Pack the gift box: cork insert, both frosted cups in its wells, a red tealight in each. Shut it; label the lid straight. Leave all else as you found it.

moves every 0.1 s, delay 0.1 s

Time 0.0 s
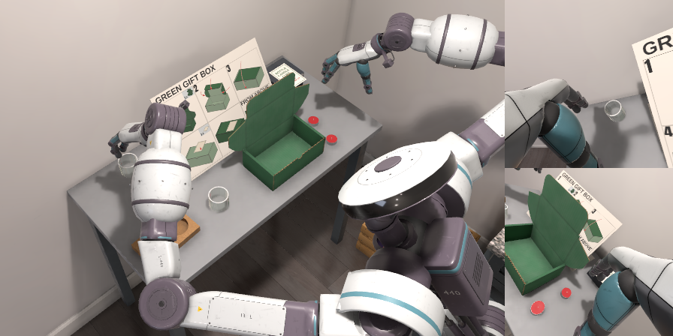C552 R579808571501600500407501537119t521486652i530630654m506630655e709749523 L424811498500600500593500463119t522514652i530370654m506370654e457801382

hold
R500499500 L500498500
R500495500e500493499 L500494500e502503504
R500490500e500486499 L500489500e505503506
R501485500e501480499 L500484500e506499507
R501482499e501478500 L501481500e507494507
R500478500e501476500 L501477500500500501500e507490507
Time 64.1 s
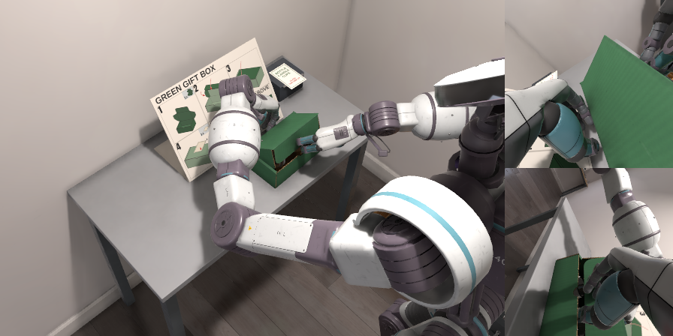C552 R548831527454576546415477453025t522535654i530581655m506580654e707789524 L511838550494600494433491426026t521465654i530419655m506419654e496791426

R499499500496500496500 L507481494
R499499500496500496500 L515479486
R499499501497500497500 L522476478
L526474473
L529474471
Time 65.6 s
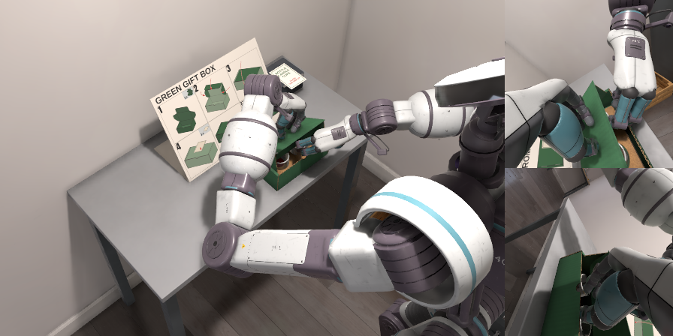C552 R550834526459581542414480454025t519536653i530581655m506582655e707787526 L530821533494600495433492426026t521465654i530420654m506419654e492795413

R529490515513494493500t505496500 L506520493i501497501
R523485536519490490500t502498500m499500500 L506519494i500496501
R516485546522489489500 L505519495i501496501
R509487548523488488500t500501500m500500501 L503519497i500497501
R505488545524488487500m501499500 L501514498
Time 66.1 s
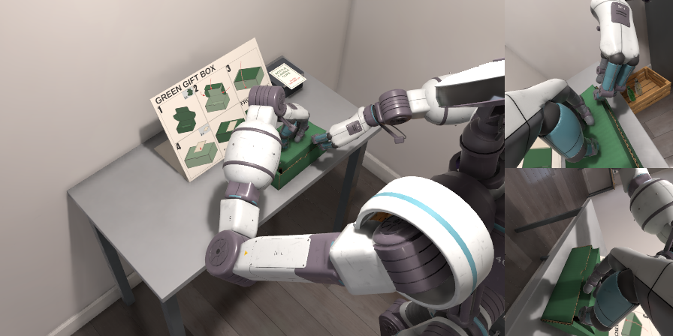C552 R562829535462574555419502441027t522534653i530581655m505583655e714770533 L533829530494600494433491427027t521465654i530418654m506419654e494799409

R502489544524488487500 L501511498i500498501
R499490543523488488500 L501509499
R495492543523488488500 L501509499i500499501
R491493543524488487500 L500506500
R490495543524488487500 L497496499501499499500i500499501
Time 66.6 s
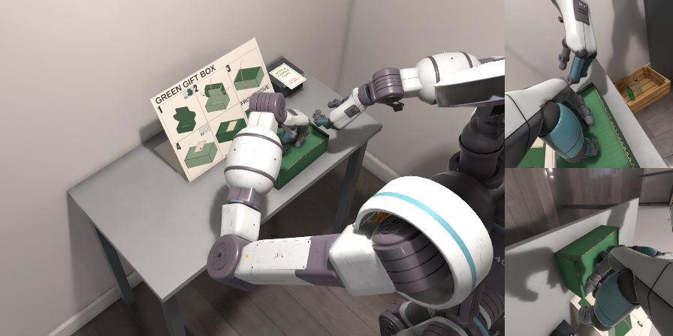C552 R563822560460553575440548435026t522535653i530581655m506582655e707762541 L533834529494600494432492427026t521465654i530419655m506419654e495801408

R489495542524488488500 L491481498502499498500
R489494543524488488500 L473470496504499496500
R489494542524489488500 L450468494506498495500i500501499
R490499539524489488500 L442479492506498495500i500502499
R492507535524488488500 L450487494505498495500
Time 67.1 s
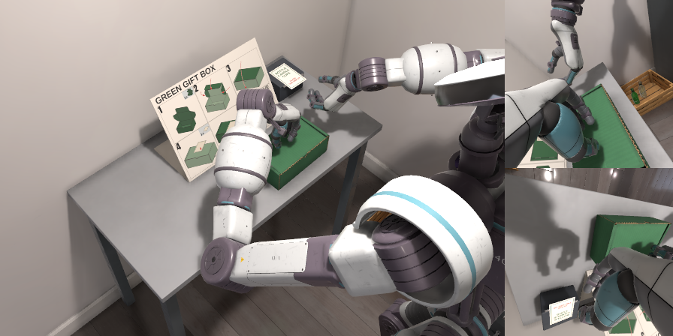C552 R557819583452528583467582453026t522535653i530581655m506582655e698762546 L520823527499600501434500425027t521465654i530418655m506419654e489797401

R494518528524488488500 L470493497
R498531520524488488500 L487498499
R500542511523489488500
R501549505522489489500
R496543505518491492500
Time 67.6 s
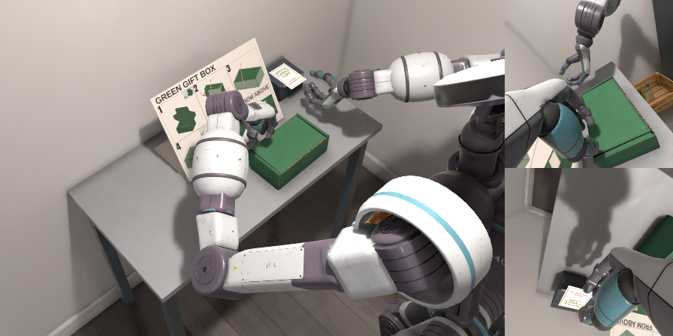C552 R554831594438507578493599486026t522535653i530581655m506582655e693770544 L510821526503600504435505424026t521465654i530419655m506419654e487796399

R490529510511494495500
R489513511505498498500
R494505506 L500500500
hold
hold
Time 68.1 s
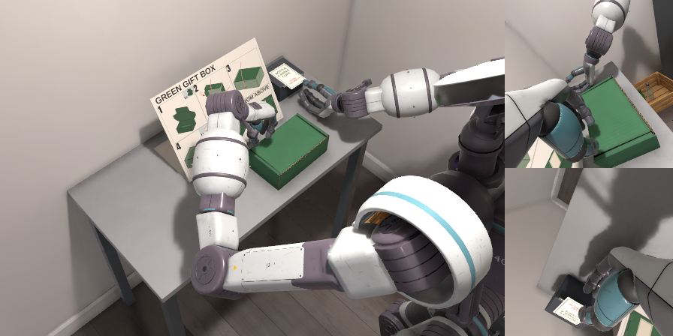C552 R551841598433500574500600500026t522535653i530581655m506582655e688775543 L510821526503600504435505424026t521465654i530419655m506419654e487796399

hold
hold
R499501500
hold
L500501500
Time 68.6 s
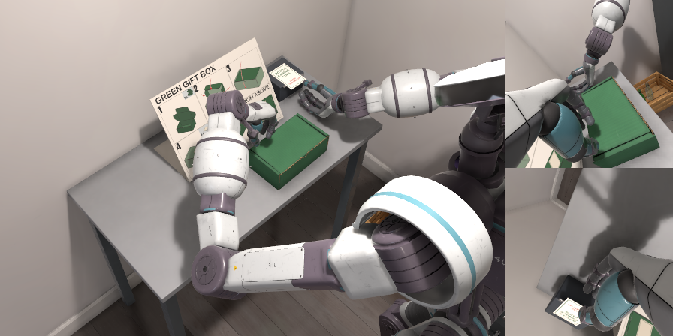C552 R551841598433500574500600500026t522535653i530581655m506582655e688775543 L510821526503600504435505424026t521465654i530419655m506419654e487796399

hold
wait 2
R496500505500499500500t499502500i500498500m500498500
R491499511500498500500t499505500i500495500m500495500
R488499514500498500500i500495500m500495500
R489500512t500504500i500494500m500495500
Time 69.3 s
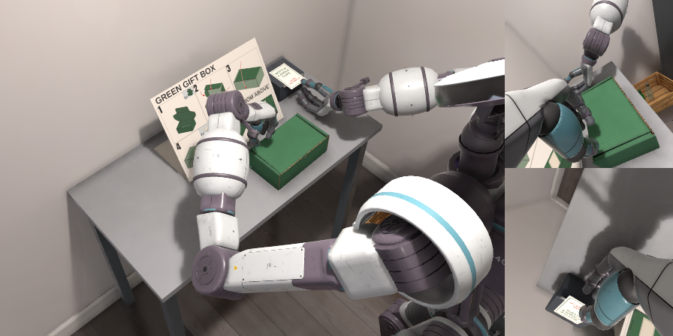C552 R548840601431500573500600500018t521539653i530577655m506578655e685775544 L510821526503600504435505424026t521465654i530419655m506419654e487796399

R490501510t500504500i500494500m500495500
R491499510t500504500i500494500m500495500
Rt500504500i500494500m500495500
Rt500504500i500494500m500495500
Rt500504500i500494500m500495500
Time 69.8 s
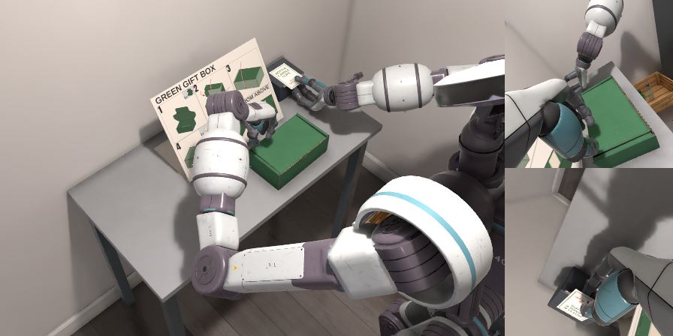C552 R544840605431500572500600500006t521544653i530570655m506571655e682775545 L510821526503600504435505424026t521465654i530419655m506419654e487796399

R500500500t500505500m500494500
Rt500505500
Rt500501499i500498499m500499499
Rt501509497i499492497m500498498
Rt502518492i499486494m500495496
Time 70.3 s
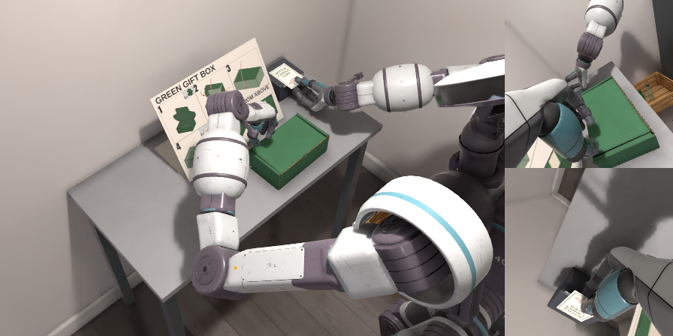C552 R544840605431500572500600500000t521547653i530565655m506566655e682775545 L510821526503600504435505424026t521465654i530419655m506419654e487796399

Rt503525490i499482492m500492496
hold
hold
Rm501494497
hold
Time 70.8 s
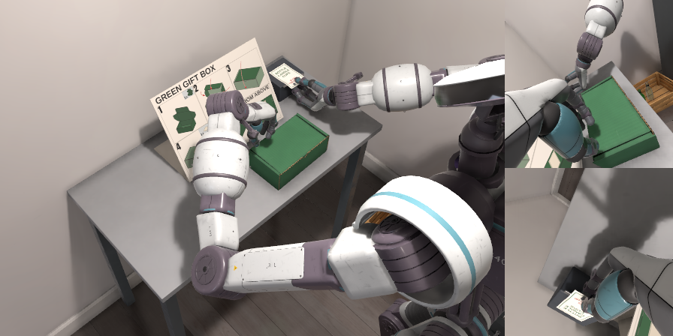C552 R544840605431500572500600500000t522549652i531564654m505565654e682775545 L510821526503600504435505424026t521465654i530419655m506419654e487796399

R502493499
R504481496
R506464493499500499500
R505450490498499498500
R506452477497499496500
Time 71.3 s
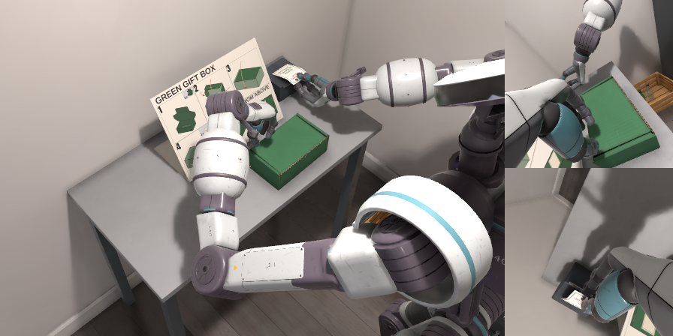C552 R546831603431501572501600499000t522549652i531563654m506565654e684771547 L510821526503600504435505424026t521465654i530419655m506419654e487796399

R508471454495499495500
R510490436494499495500
R511497430495499495500
R510498429495499495500
R508498428495500495500
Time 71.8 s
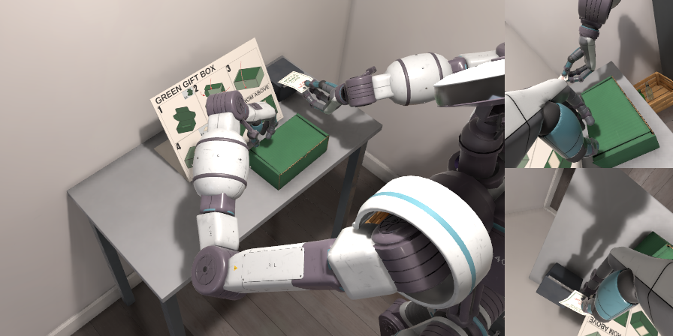C552 R551821577430513570509599491000t522549652i531563654m506565654e691764548 L510821526503600504435505424026t521465654i530419655m506419654e487796399

R502499428495500495500
R494499428495499495500
R486499430495499495500
R479499432494500494500
R477504443492500492500 L505501507
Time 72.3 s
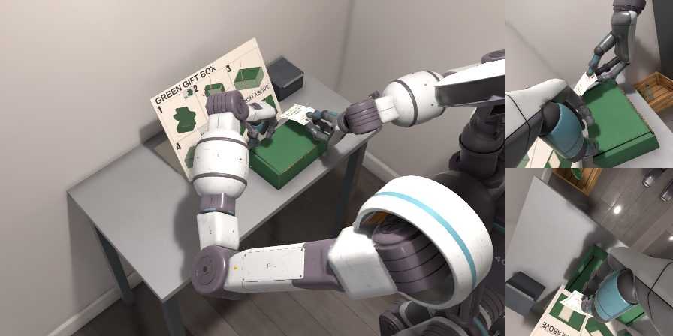C552 R549820541431525568518597482000t522549652i531563654m506565654e683772547 L510821526503600504435505424026t521465654i530419655m506419654e487796399

R479514462490500490500 L514502518
R485521482489500488500 L525504532501500499500
R491522496489500489500 L534506544
R495516501491500492500 L535510543
L525514530
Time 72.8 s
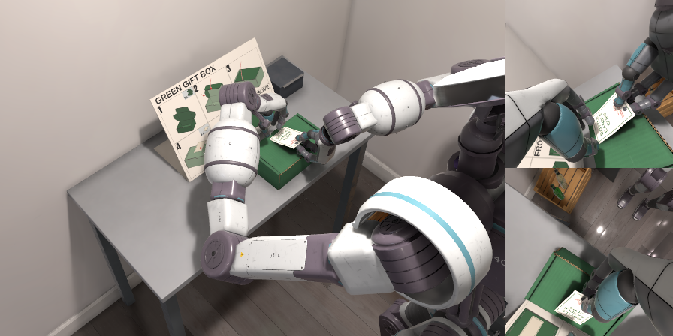C552 R542829527437548562534588467000t522549652i531563654m506565654e664780546 L521823540504600504435506424026t521465654i530419655m506419654e492797409

L512514514
L504508504
hold
hold
hold
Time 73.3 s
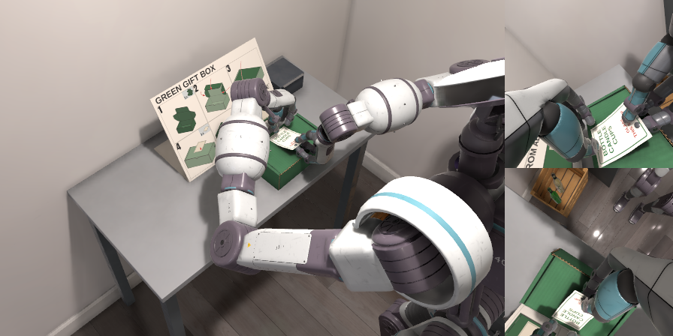C552 R541830527438550561536586465000t522549652i531563654m506565654e662780546 L525827546504600505435506424026t521465654i530419655m506419654e497798417

hold
L499500500
R500500500
hold
R501500501
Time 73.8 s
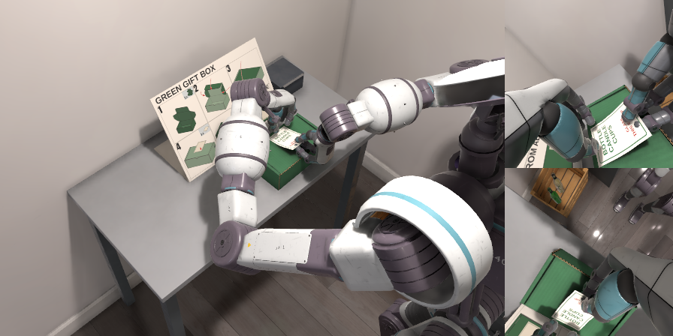C552 R541830527438550561536586465000t522549652i531563654m506565654e662780546 L525827546504600505435506424026t521465654i530419655m506419654e497798417

L500499500
hold
hold
R497500498500501500500
R494500496500502500500
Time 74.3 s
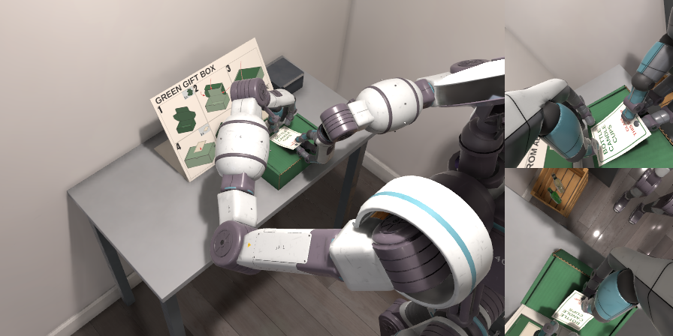C552 R542830527439550561536586465000t522549652i531563654m506565654e662780546 L525827546503600505435506424026t521465654i530419655m506419654e497798417

hold
hold
L500500500
hold
hold
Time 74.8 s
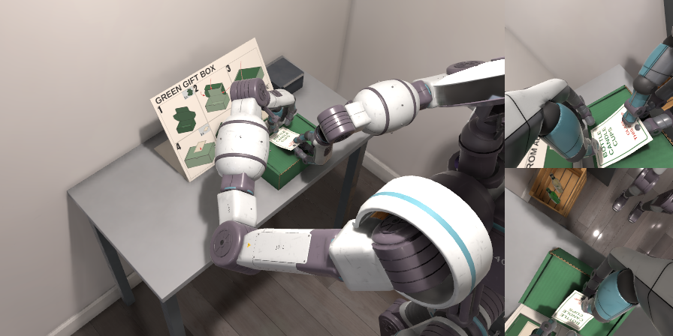C552 R540830527439550562535586464000t522549652i531563654m506565654e660781546 L525827546504600505435506424026t521465654i530419655m506419654e497798417

L499504500
L499511501
L499517501499501500500
L500518502
R500500500 L500514502
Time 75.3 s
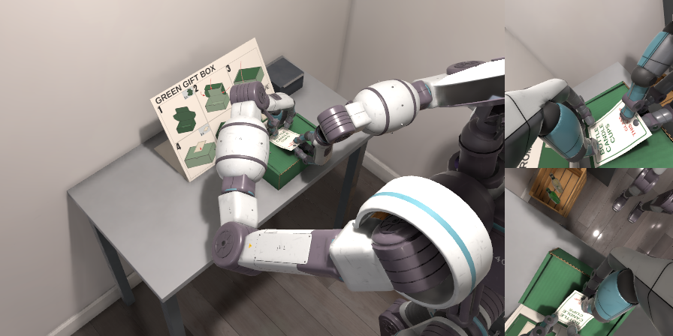C552 R540830527439550562535586464000t522549652i531563654m506565654e660781546 L525832546504600504434505425026t521465654i530419655m506419654e498799417

L500510501
L500508500
L500507499
L500506500t498501500
L500505500
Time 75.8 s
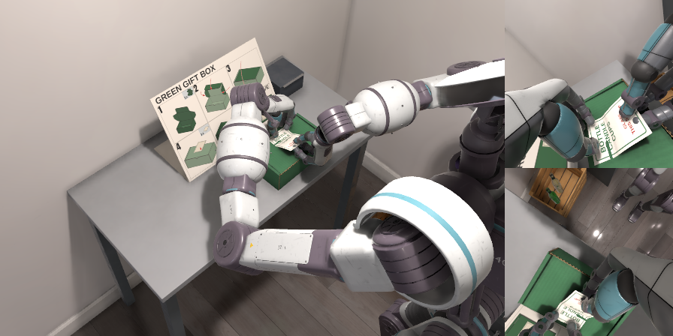C552 R540830526439550562535586464000t522549652i531563654m506566654e660781545 L525833546503600503434504425025t522464653i530419655m506419654e498799417

Lt499502500
hold
Lt499502500
hold
hold
Rt501512496i498491497m500496499 L499504500
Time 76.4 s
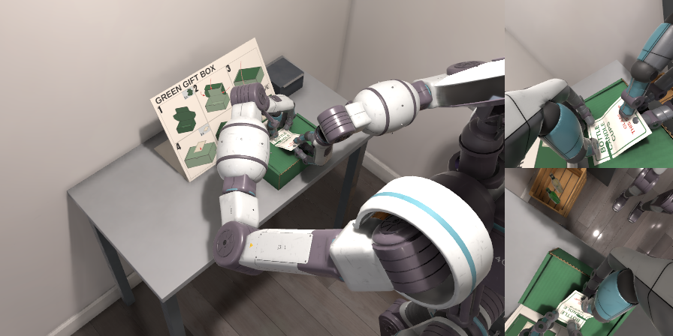C552 R540830527439550562535586464000t522549652i531563654m506566654e660781546 L525833546503600503434504425026t522465653i530419655m506419654e498799417

Rt500499500i500499500m500499500
Ri500501500m500501500 Lt498502501
hold
Rt500500499i500502500m500501500
Rt500499500m500501500 L500505500
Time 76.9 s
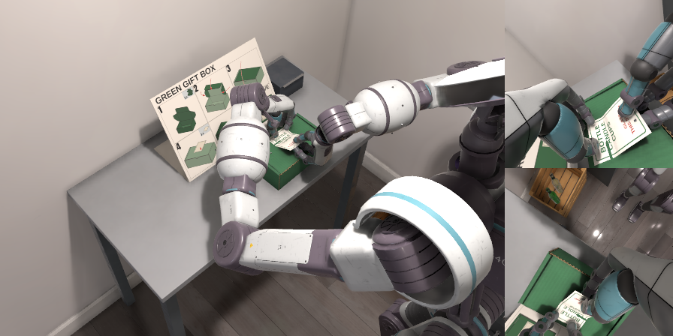C552 R540830527439550562535586464000t522547653i531565655m506567655e660781546 L525833546503600503434505425025t522465653i530419655m506419654e498799417

Rt500495500i501506500m500505499
Rt500493500i500511499m500508499 Lt498503500
Rt500495500i500512499m500509499
Ri499510499m500507500
Rt500500501i499502501m500506501 Lt497503501
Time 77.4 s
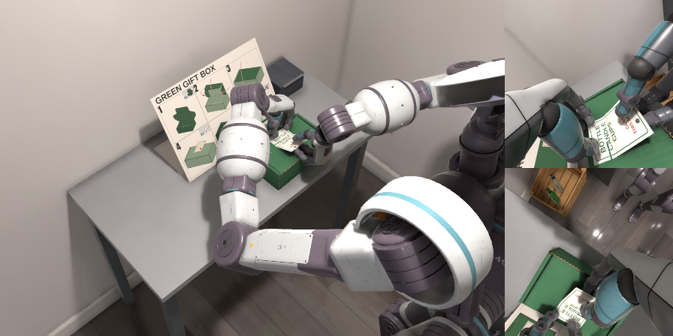C552 R540830527439550562535586464012t522541653i531575654m506573653e660781546 L525833546503600503434505425026t522465653i530419655m506419654e498799417

Ri499497501m500506502
hold
Rm499506502
Rm499506502
hold
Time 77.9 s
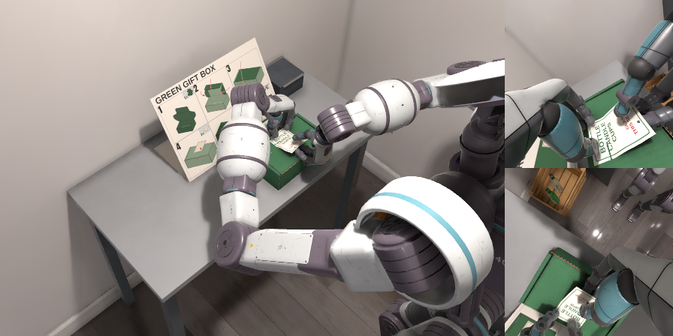C552 R540829527439550562535586464013t522541654i530575655m506574653e660781546 L525833546503600503434505425026t521465653i530419655m506419654e498799417

hold
Rm500507503 Lt498503500
R502501497
R507500493
R516497490 L499504500t497504501
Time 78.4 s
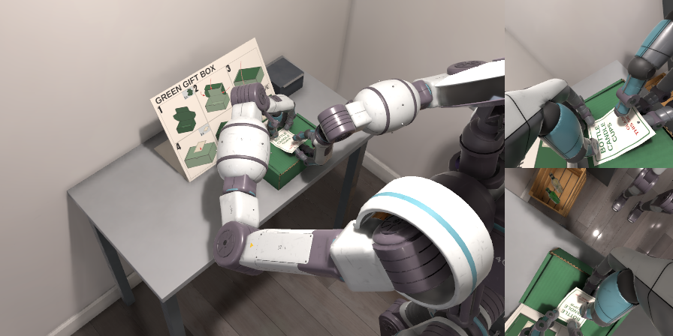C552 R541829526439550562535586464014t522541654i530575655m506576655e661781546 L525833546503600503434505425026t522465653i530419655m506419654e498799417

R525492490
R530489492m500502499
R527488495 Lt497502500
R518493499m500498499
R508497501m500497499 Lt499500500
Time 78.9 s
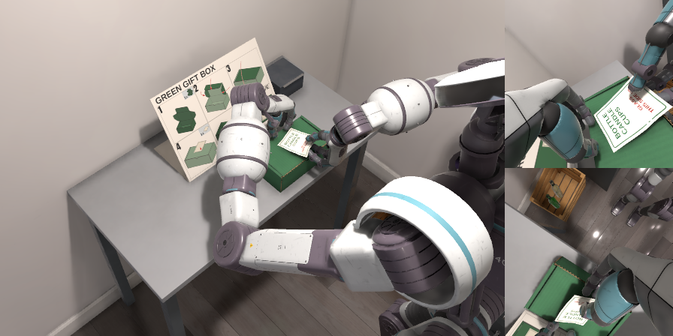C552 R551825523439550562535587464016t522541654i530575655m506580656e669779546 L525833546503600503434504425028t520467654i530419655m506419654e498799417

Rm500497499
R499501500m500497499 L499505500t499499500
Rm500497499
hold
Rm500498500
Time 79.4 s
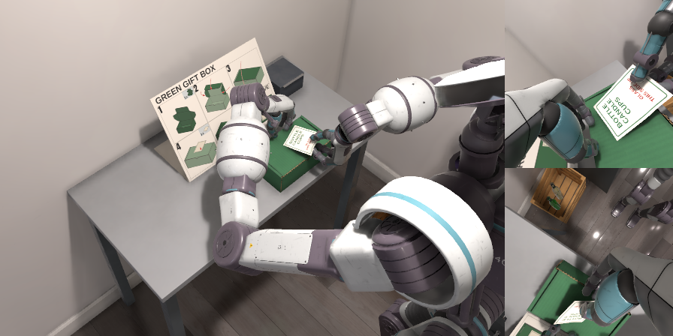C552 R553824522439550562535586464014t522541654i530575655m506576654e671778546 L525833546503600503434505425027t521466653i530419655m506419654e498799417

R499501501 Lt499499500
R499502502
hold
R500501501
hold
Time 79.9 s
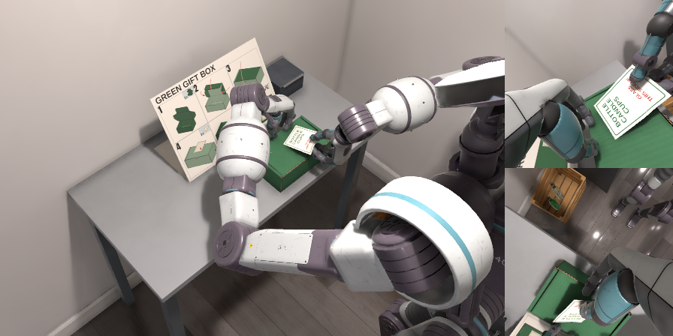C552 R553825523439550562535586464013t522541654i530575655m506574654e671778546 L525833546503600503434504425027t521466653i530419655m506419654e498799417

hold
Lt499499500
Rt500503500i500498500m500498500 L500504501
Rt500506500i500495500m500495500 L500498501t500498500
Ri500495500 L501491500
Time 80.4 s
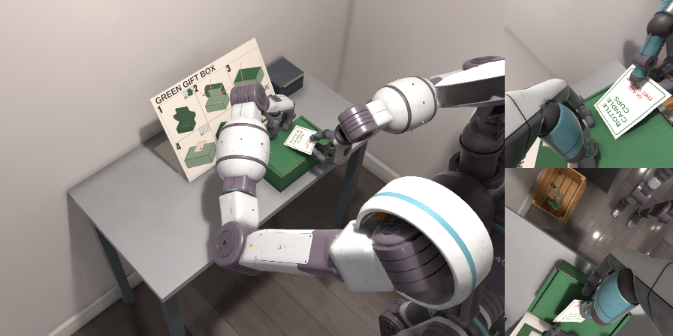C552 R553825523439550562535586464012t522542654i530575655m506574654e671778546 L525833546503600503434504425027t521466653i530419655m506419654e498799417

Rt500506500i500494500m500495500 L503487496501501499500t500499500
Rt500505500i500494500m500495500 L505488493502502499500
Rt500501500i500498500m500499500 L504495493501502500500t500501500
Rt500504498i500498498m500500499
Rt500507497i499497498m500500499
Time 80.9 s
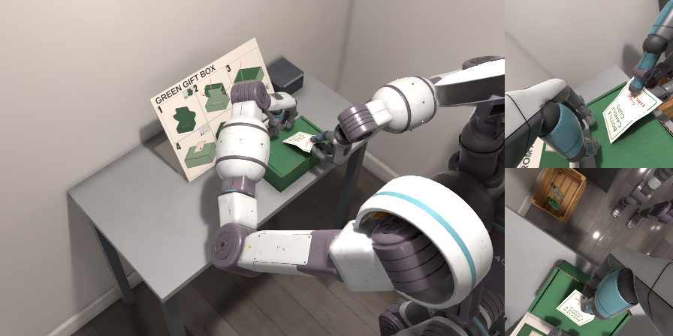C552 R553825523439550562535586464000t522548654i530568655m506567655e671778546 L526828544504600505433506426025t521464653i530419655m506419654e497799415

Rt500508497i499496498m500498499
Ri500495499m500497499
hold
hold
hold
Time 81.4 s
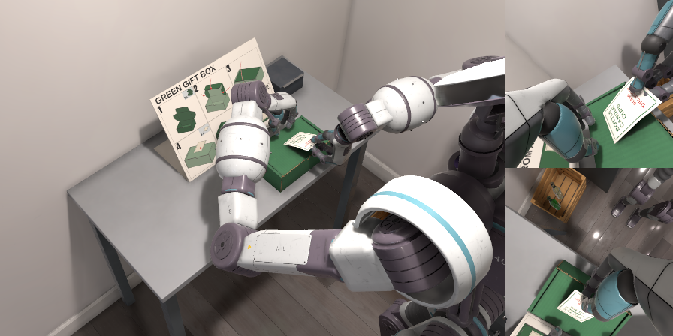C552 R553825523439550562535586464000t522550653i530567654m506567654e671778546 L526828544504600505433506426026t521465653i530419655m506419654e497799416

hold
hold
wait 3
R500500499 L501501500
hold
hold
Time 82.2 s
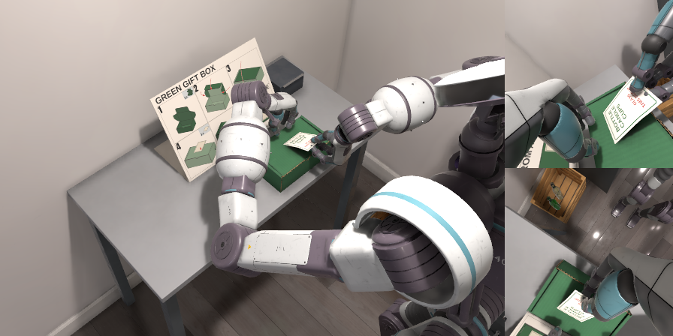C552 R553825523439550562535586464000t522550653i530567654m506567654e671778546 L527829544504600505433506426026t521465653i530419655m506419654e497799416

hold
R490497500
R481495501499501499500
R477499502497501497500
R481507504496500496500
R487513505496500496500
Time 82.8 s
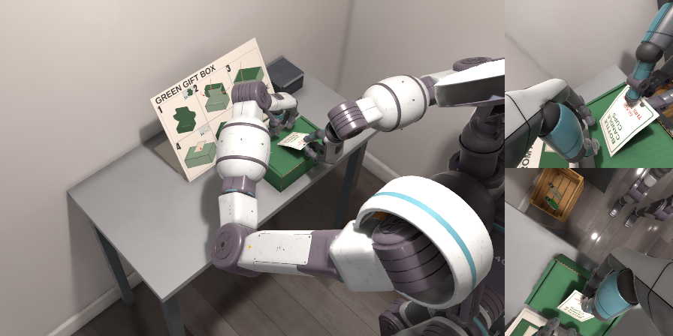C552 R546824523441553561537585462000t522550653i530567654m506567654e664779547 L527829544503600505433506426026t521465653i530419655m506419654e497799416

R492515505496500496500
R497510503
hold
R500501500499500500500
hold
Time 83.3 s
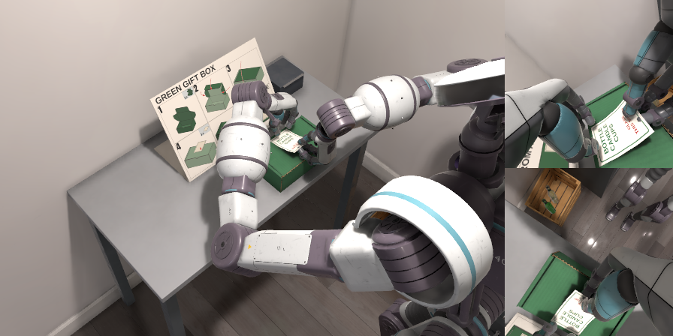C552 R544829525443558558541581458000t522550653i530567654m506567654e660780546 L527829544504600505433506426026t521465653i530419655m506419654e497799416

hold
L500503500
L500509501
L500514501
L500515502499499499500
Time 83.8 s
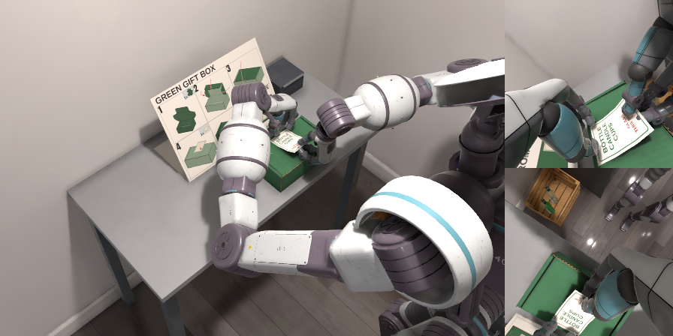C552 R544829525444559558541581458000t522550653i530567654m506567654e660780546 L527831544504600505433506426026t521465653i530419655m506419654e497799415

L500513501
L500511501
L500510500
Rt501508498i499495498m501496499 L500509500
Rt502510497i499494497m501496498 L500508500
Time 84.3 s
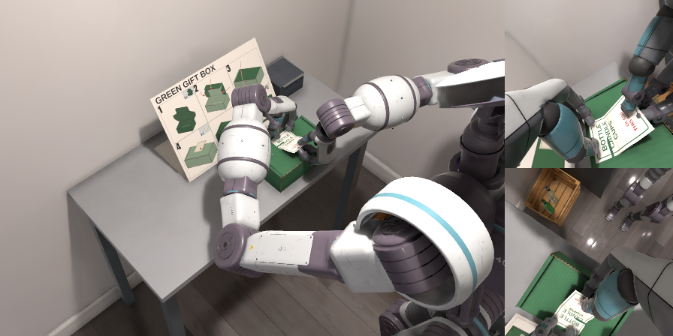C552 R544829525444559558541581458000t522550653i530566654m506567654e660780546 L526833545504600503433505426025t522464653i530419655m506419654e499800416

hold
Ri500494498m500496498 L500507500t499501500
Rt502510497 Lt499502501
L502507499
L505507496t498502501
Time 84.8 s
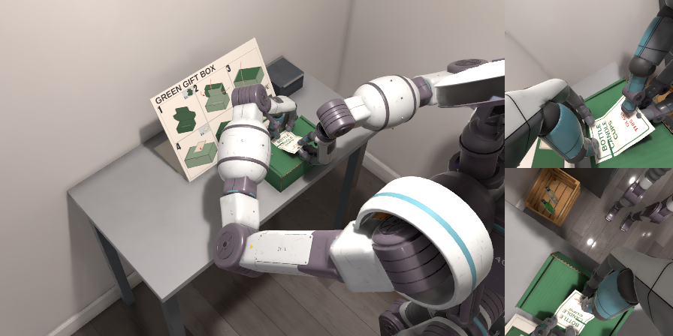C552 R544829524444559558541581458000t522550653i530566654m506567654e660780546 L527833545504600503433505426026t521465653i530419655m506419654e498800416

L507507493
Rt501507498i500496498m500497498 L508507491
L507507492t505502501
Lt507503501
L502507498t508504501
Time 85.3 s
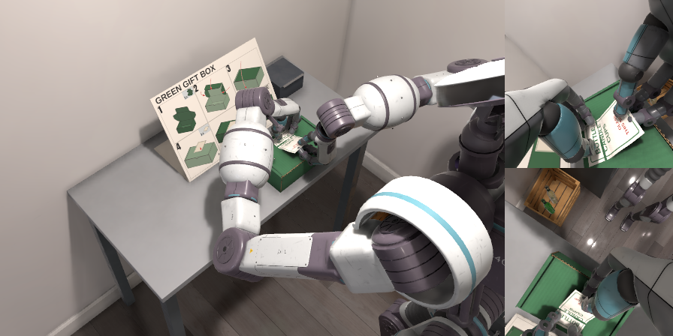C552 R544829525444559558541581458000t522550653i530567654m506567654e660780546 L529833542503600504433505426024t515464653i530419655m506419654e498801414

Lt509504501
Lt509504501
Rt501505498i499497499m500497499
R499499501t500502500i500499500m500499500 Lt508504502
R499498501t500499500i500501500m500501500
R498497502 Lt507505502
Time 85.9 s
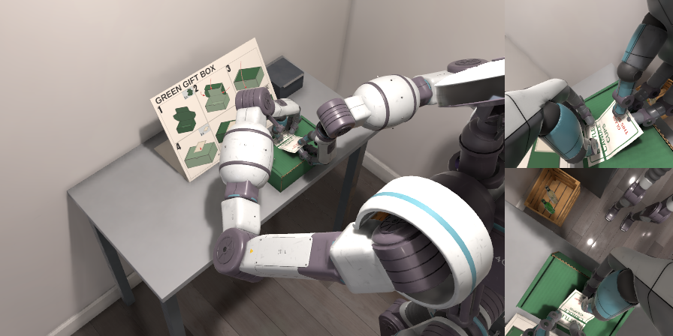C552 R544829525443559558541581458000t522549653i530567654m506568654e660780547 L529833542503600504433505426025t521464653i530419655m506419654e498801413

R498498502t500499500i500501500m500501500
R498497502t500499500i500502500m500501500
R498498502t500497500i500504500m500503500
R498498502t500492500i500509500m500507500
Rt500490500i500512500m500510500
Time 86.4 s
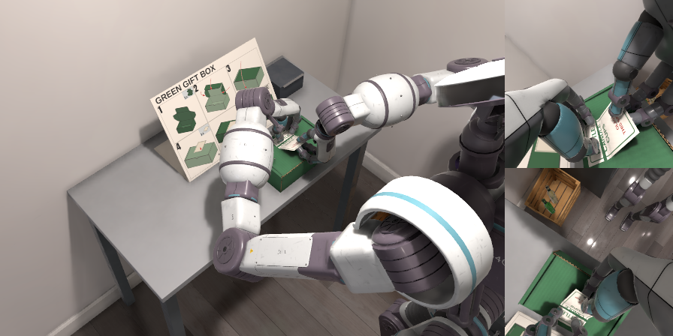C552 R543828525444559558541581458003t522547653i530570654m506571654e659779547 L529833542504600504433505426025t522465653i530419655m506419654e498801414

Ri500512500 Lt505505501
Ri500509500m500505500
Ri500502501 Lt504506501
Ri500497501
Ri500495500
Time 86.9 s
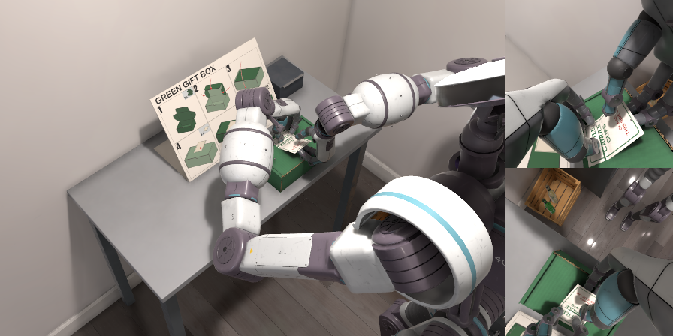C552 R543828526444559558541581458023t522538653i530582655m506581654e659779547 L529833542504600503433505426026t523465653i530419655m506419654e498801414

Ri500496500m500498500
Lt503505501
hold
Rm500499500
L501508499t502505501
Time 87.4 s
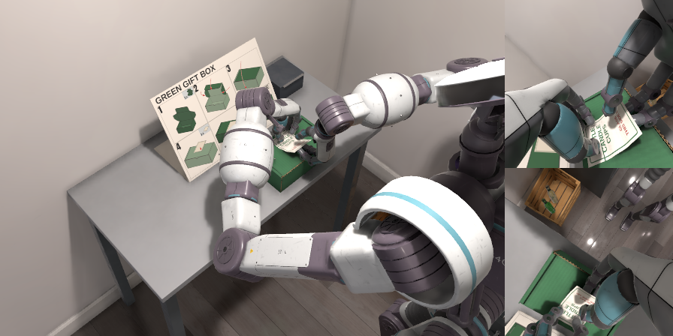C552 R543827525443559558541581458020t522538653i530578655m506579654e659779547 L529833542504600503433505426027t523466653i530419655m506419654e498801414

hold
hold
Lt501504501
R499501501 Lt501504502
R499501502
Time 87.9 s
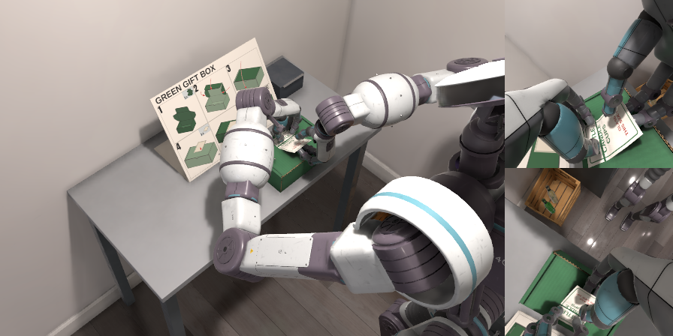C552 R543827525443559558541581458020t522538653i530578655m506578654e659779547 L529833542504600503433505426027t523466653i530419655m506419654e498801414

L500508499
Lt500504501
L500508499
hold
R501500500 Lt500504500
R502500498
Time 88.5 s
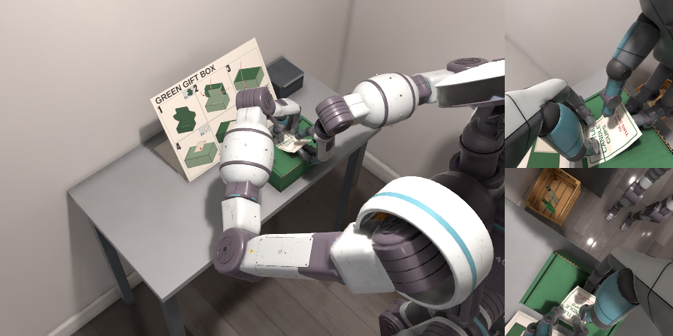C552 R543828526443559558541581458020t522538653i530578655m506578654e659779547 L530833542504600503433505426026t522465654i530419655m506419654e498801414

R503500496 Lt499504500
R504500496
R504500496
R504501497
R504501496 Lt499503501
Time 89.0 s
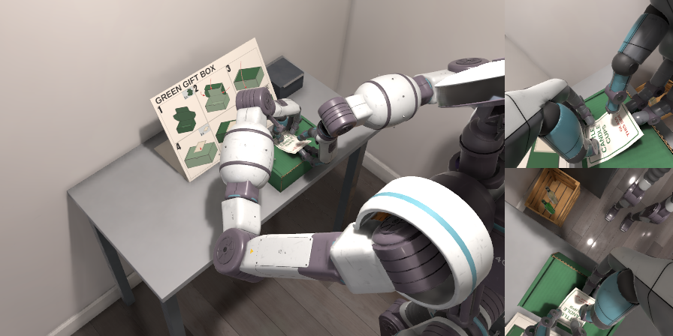C552 R544827524443559558541581458020t522538653i530578655m506578654e660779547 L530833542504600503433505426026t522466653i530419655m506419654e498801413

R504501496
R504500496
R504500497
R503501498
R501501499
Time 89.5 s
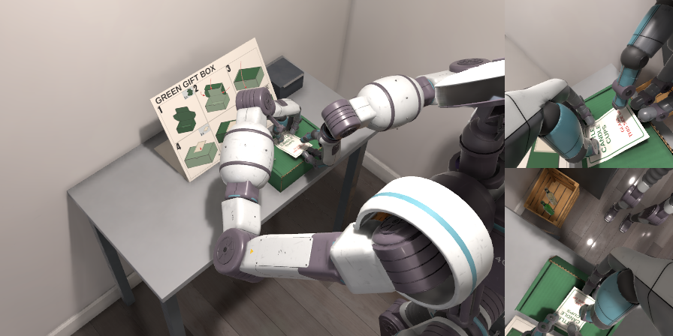C552 R547827522443559558541581458020t522538653i530578655m506578654e662780547 L530833542504600503433505426026t522465653i530419655m506419654e498801413

Lt498503501
hold
hold
R510492499t500496500i500503500m500503500
R523483501t500493500i500507500m500507500
R536477515t500490500i500510500m500510500
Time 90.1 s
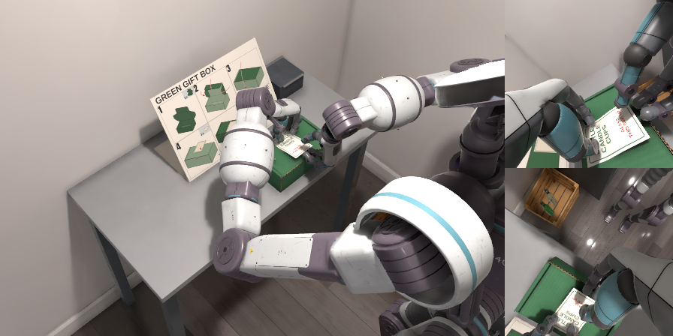C552 R549825521443559558541581458023t521536653i530580655m506580654e665778547 L529833542504600503433505426026t522465654i530419655m506419654e498801413

R544479532t500491500i500509500m500509500 Lt498504500
R549480542 Lt498504500
R550481543
R548481542
R545482540
